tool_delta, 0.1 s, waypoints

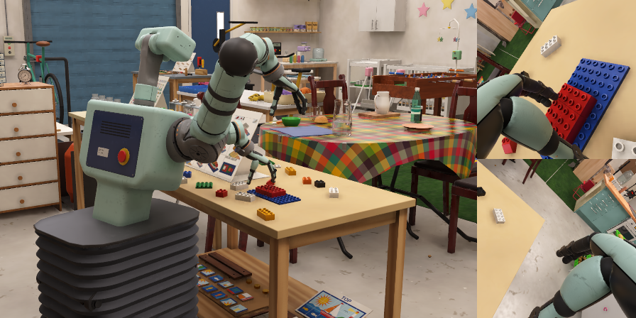R 145 221 1703, 0 100 0, 91 0 40, 81, tips 13 -10 103, 18 89 104, 3 90 105. L 82 501 1975, 1 100 1, -96 1 -28, 78, tips 13 6 105, 18 -84 105, 3 -85 105. Base. Camera 563, 0 21 98, 100 0 0

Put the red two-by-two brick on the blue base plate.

R499500500500500500500t500500500i500500500 L487538502500501526499t500501500i500500500m500500500
